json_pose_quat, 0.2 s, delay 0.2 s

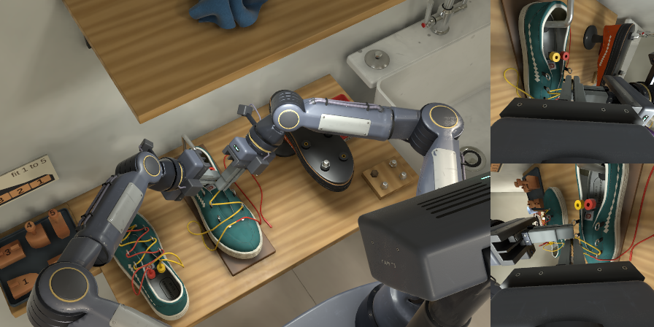R 505 -1 946, 0 71 -71, 0 -71 -71, 4. L 532 10 945, 1 -71 -71, 0 -71 71, 4. Base. Camera -103 317 2135, 45 -28 -85, -52 -86 1
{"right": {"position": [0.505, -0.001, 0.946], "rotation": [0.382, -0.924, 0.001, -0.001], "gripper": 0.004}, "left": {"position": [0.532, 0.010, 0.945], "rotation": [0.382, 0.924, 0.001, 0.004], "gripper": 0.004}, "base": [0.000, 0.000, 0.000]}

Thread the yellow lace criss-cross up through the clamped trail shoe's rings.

{"right": {"position": [0.505, -0.002, 0.947], "rotation": [0.382, -0.924, -0.001, -0.002], "gripper": 0.000}, "left": {"rotation": [0.380, 0.925, 0.001, 0.002], "gripper": 0.022}}
